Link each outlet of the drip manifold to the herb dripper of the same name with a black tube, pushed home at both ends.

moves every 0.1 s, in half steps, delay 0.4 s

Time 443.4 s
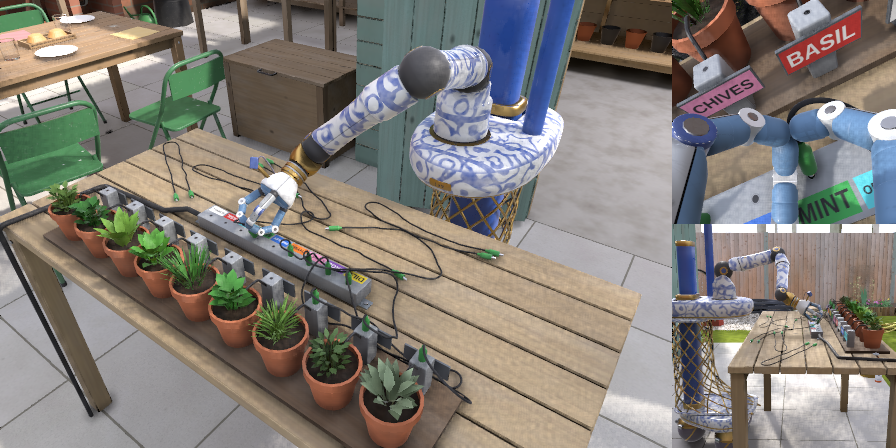C536 R450663477437547438483569570002t500496633i511507633m492505633e543579484

hold
hold
R501502502i494497496m505496496e504512495
Rt500505496m506496496e507516493
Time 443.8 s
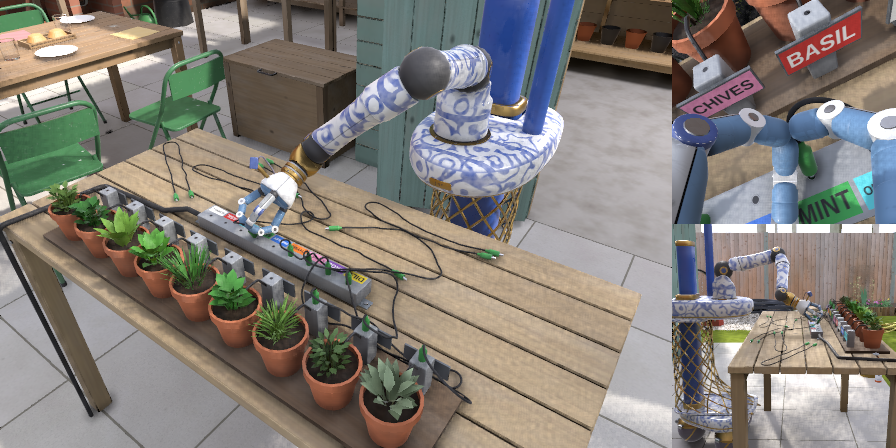C536 R450663477437547438483569570002t500496633i512506633m492505633e543579484

R501502502t500506496i493497495m506495495
Rt500507495i492496494m507495494
Rm507495495
Ri492496495
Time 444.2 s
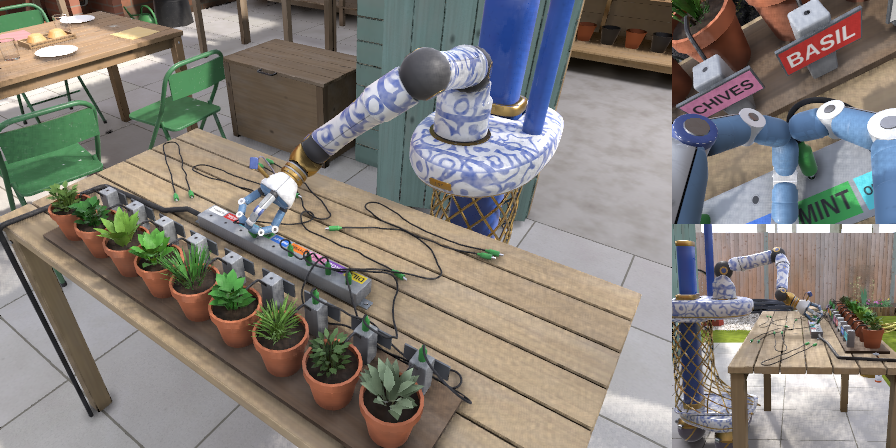C536 R450663477437547438483569570001t500496633i512506633m492505633e544580483

R502502499502500499500t500506496i493497495m506496495
R504502499510498490500t500505496i494497496m505496496e513498493
R506502501520496480500t500505497i495498497m504497497e520494490
R504500502525496477500t500504497
